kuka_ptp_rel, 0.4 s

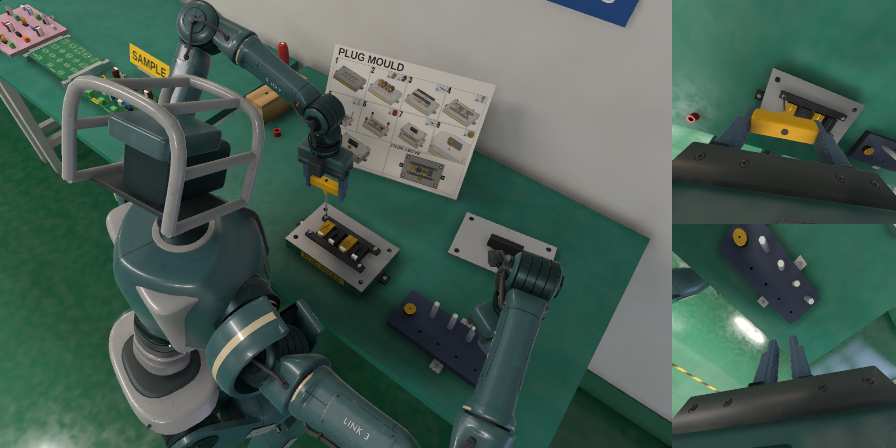R joints 130 76 -108 105 -75 109 -46, 381 -401 181, -1 0 -100, 97 -24 -1, 16. L joints 137 26 -117 114 -52 72 96, 359 74 154, 1 -1 -100, 41 -91 1, 76. Torso joints 260. Base. Camera -48 -517 944, 37 49 -79, 82 -57 2

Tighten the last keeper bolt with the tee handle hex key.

L: PTP_REL {A1 -6.85, A2 3.27, A3 7.54, A4 0.13, A5 -4.98, A6 5.57, A7 -42.86}
L: GRIP(65.8)
